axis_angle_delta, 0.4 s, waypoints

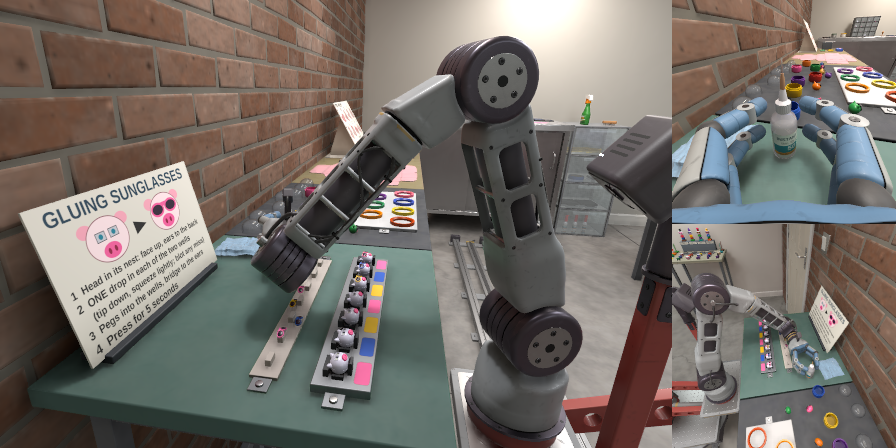R 757 -112 60, 26 -96 -12, -97 -26 0, 35, tips 18 -26 146, 18 25 147, -18 30 147, -18 -31 147. Camera 522 652 332, 17 -93 -32, -98 -18 1

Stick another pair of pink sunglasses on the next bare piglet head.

position: 0.0 0.0 0.0; rotation: -0.72 -0.69 0.04 0.5; gripper: 4.8; thumb: 0.0 -0.6 0.0; index: 0.0 0.8 0.0; middle: 0.0 0.2 0.0; ring: 0.0 -0.1 0.0
